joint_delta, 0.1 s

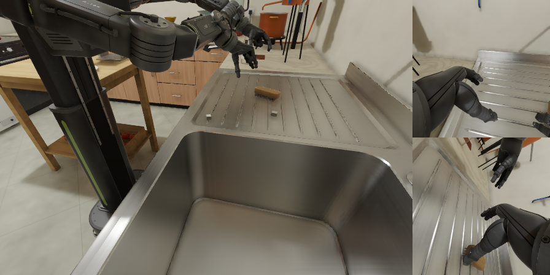R joints 71 0 -85 83 30 -61 25, 549 171 976, 42 -12 -90, 51 85 12, 81, tips 13 -11 103, 20 89 104, 5 90 105, -8 34 56, -18 33 50. L joints 105 73 -122 103 55 -26 98, 589 331 1023, 32 -56 -77, -87 -50 0, 71, tips 13 2 104, 20 -81 105, 6 -80 106, -8 -34 55, -18 -33 50. Torso joints 766. Camera 592 -592 1203, -21 78 -58, 97 25 -2

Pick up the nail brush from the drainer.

R564480422464474464475500t500500500r500500500l501500501 L500500500500500501500501t500500500i500500500m500500500l500500500
